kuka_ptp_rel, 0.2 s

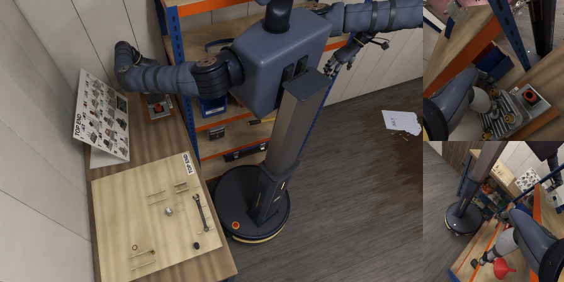R joints 72 143 -118 115 124 -70 -132, 18 -466 243, 0 0 -100, 13 99 0, 96, tips 15 -12 123, 21 106 124, 4 106 125, -13 107 122, -28 104 102. L joints 68 35 -84 54 116 -82 -104, 561 232 189, -1 1 -100, 44 90 1, 29, tips 15 -25 124, 24 -69 125, 6 -69 126, -10 -41 61, -22 -40 56. Torso joints 931. Base. Camera -430 560 1135, 47 -30 -83, -59 -81 -4

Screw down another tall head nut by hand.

R: PTP_REL {A1 -0.05, A2 0.02, A3 0.05, A4 0.11, A5 -0.02, A6 0.04, A7 0.09}
L: PTP_REL {A1 -2.80, A2 8.42, A3 1.44, A4 13.28, A5 -2.31, A6 16.68, A7 22.71}
L: GRIP(29.7)
L: SET_ring({ring_x 0.0, ring_y -0.6, ring_z 1.0})
L: SET_little({little_x 0.6, little_y 1.8, little_z 2.0})
